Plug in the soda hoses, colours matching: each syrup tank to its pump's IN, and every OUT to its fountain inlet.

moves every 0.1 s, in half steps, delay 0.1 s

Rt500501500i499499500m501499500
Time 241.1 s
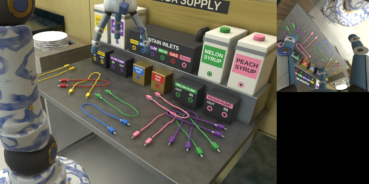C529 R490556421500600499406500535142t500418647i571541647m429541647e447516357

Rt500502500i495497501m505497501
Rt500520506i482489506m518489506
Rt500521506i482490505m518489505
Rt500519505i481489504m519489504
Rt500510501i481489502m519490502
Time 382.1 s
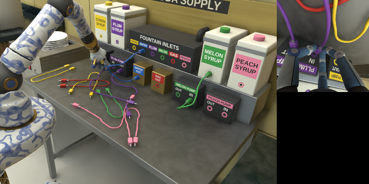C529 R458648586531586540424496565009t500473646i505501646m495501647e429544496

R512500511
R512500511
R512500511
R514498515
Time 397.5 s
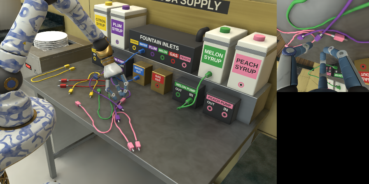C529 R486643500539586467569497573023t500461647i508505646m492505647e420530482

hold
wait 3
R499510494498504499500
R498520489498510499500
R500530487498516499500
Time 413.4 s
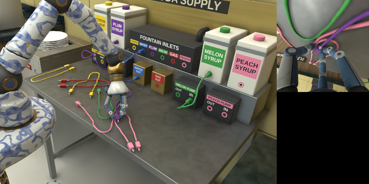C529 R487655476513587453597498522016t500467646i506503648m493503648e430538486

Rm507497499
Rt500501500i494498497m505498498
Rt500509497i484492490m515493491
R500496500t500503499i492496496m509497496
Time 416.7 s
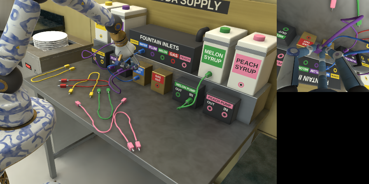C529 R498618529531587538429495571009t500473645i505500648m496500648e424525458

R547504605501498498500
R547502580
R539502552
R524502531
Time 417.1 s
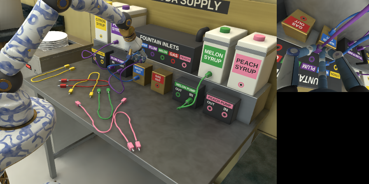C529 R507618550531586540425496566009t500473645i505500648m496500648e435534470

R512502514
R505500504
hold
hold
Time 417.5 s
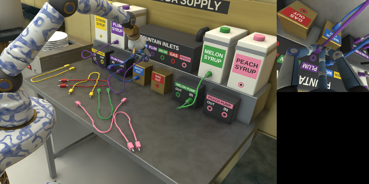C529 R511618555531586540425496566009t500473645i505500648m496500648e438538474

hold
R505488514499496502500
R511476526496492505500
R514482525
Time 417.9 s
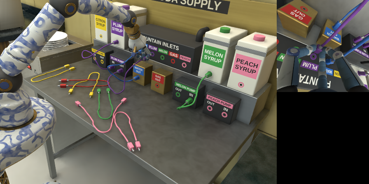C529 R512617556530586540424496565009t500473645i505500648m496500648e438538474

R514494521
R512498517
R512500514
R510500510
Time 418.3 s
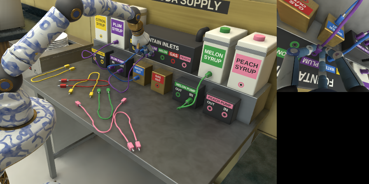C529 R514615561528587540423496564009t500473645i505500648m496500648e442543478

R509500512
R510500513
R512500514
R516498519
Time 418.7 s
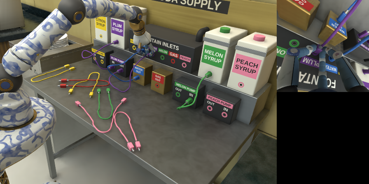C529 R516615563528587540423496564008t500473645i506500648m496500648e443546480

R518500523
R516500522
R516502522
hold
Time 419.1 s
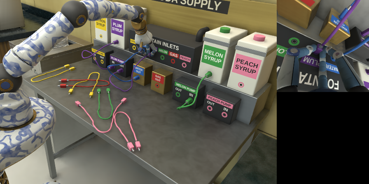C529 R518615565528588539424496565008t500473645i507500649m498501647e445549483

Rm534481465
R504500505502496497500
R500500497
R500500497
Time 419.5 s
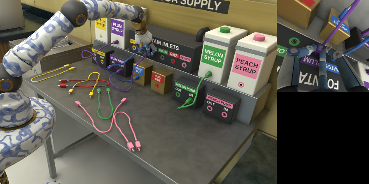C529 R518615565528587539424496564008t500473645i507500649m498500648e444549483

hold
R500498500
hold
Rt500506497i475489480m521489482
Rt500492500i504506500m493505501
Rt500489500
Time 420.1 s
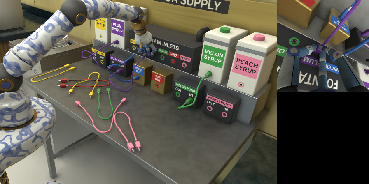C529 R518615565528587540423496563009t500472645i506500648m496501648e444548481

Rt500489500i502505499m495505500
Rt500496501i500502499m498502499
Rt500501501
Rt500503501
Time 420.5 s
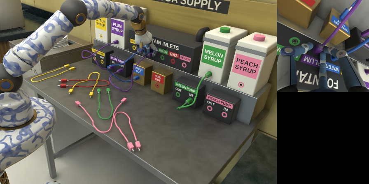C529 R518615565529587540423496563023t500462645i508505647m492505647e444548481

R500500500t500502501
hold
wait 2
R491482496
R481462488500504503500
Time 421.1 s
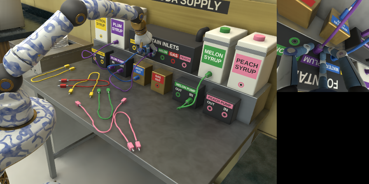C529 R518615565528587540423496563021t500465646i508505647m492505647e444548481

R465450466498516509500
R454452448497530518500
R444462435498544523500
R439478432495554526500
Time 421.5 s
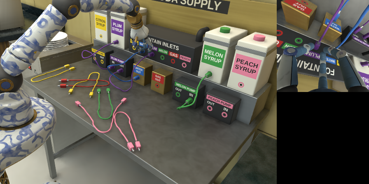C529 R511606558528589537431492572021t500465646i508505647m492505647e438539477

R437490430494560528500
R438498436494562525500
R438502439492564524500
R434504441492566521500
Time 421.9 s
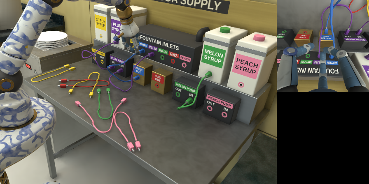C529 R498603543524594523469484594021t500465646i508505647m492505647e426529473

R429506444491566518500
R424506448490566517500
R418510453489562514500
R411514456490558510500
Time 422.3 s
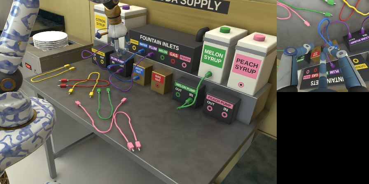C529 R483604531519598508518488598021t500465646i508505647m492505647e415524470

R401520458492546507500
R394530461494532505500
R396548465495518504500
R404564468
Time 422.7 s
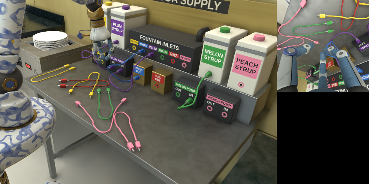C529 R462609522515599498550494586021t500465646i508505647m492505647e403519465

R423570472
R444566478
R467550488
R483532492
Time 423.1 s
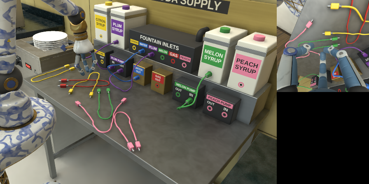C529 R445623516514599496553496585021t500465646i508505647m492505647e397518462

R494514495
hold
hold
hold
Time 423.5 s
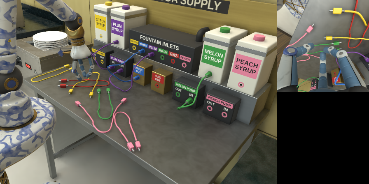C529 R443627515514599496553496585021t500465646i508505647m492505647e397518462

B500498500
B499493500
B498486500
B497479500
B496471500
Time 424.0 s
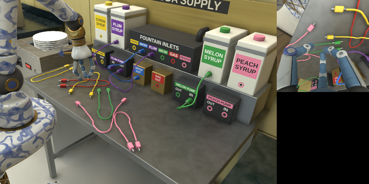C529 R445627513514599496553496585021t500465646i508505647m492505647e399518460

B495465500
B494459500
B493455500
B493451501
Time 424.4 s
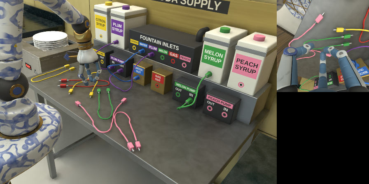C529 R454627502514599496553496585021t500465646i508505647m492505647e409518449

B492447501
R500500500 B492445500
B492444500
B492445500
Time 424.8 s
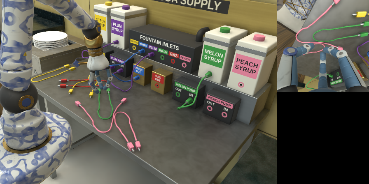C529 R469627484514599496553496585021t500465646i508505647m492505647e423518432

B492446500
B492448500
B493451501
B494455500
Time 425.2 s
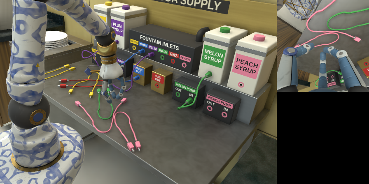C529 R484627466514599496553496585021t500465646i508505647m492505647e438518413

B494460500
B495466500
B496473500
B497480500
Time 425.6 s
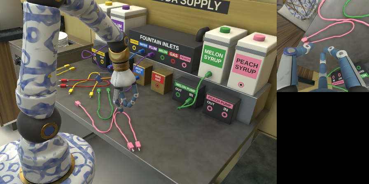C529 R495627452514599496553496585021t500465646i508505647m492505647e449518400

B498487500
hold
hold
hold
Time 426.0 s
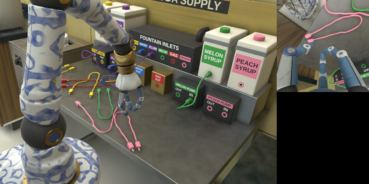C529 R499627448514599496553496585021t500465646i508505647m492505647e453518395

hold
hold
R508512489
R518526476498506499500
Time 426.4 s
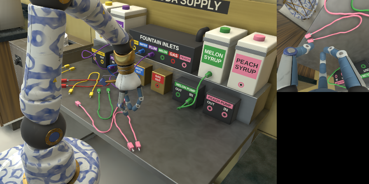C529 R499627448514599496553496585021t500465646i508505647m492505647e453518395

R521528476490526497500
R516524482479546494500
R514522488473560490500
R514522488469566484500
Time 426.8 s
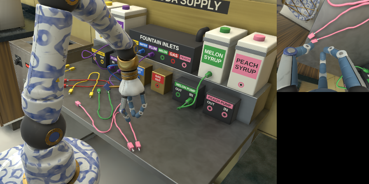C529 R503632443514598486567501574021t500465646i508505647m492505647e458519400

R512524487468566479500
R514526485471562476500
R517532480478546479500
R521538476486528485500
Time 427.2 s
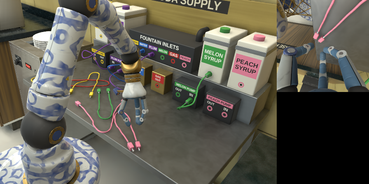C529 R506637439514590458594502534021t500465646i508505647m492505647e465526415

R516534479494514491500
R508526489500504497500
R502514494
hold
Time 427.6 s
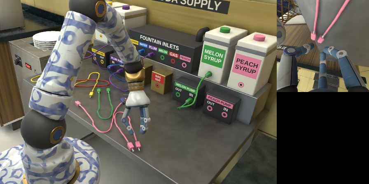C529 R509644435514586450598497521021t500465646i508505647m492505647e469530421

R500500500
hold
R503500500
R505508496
R508518493497500500500
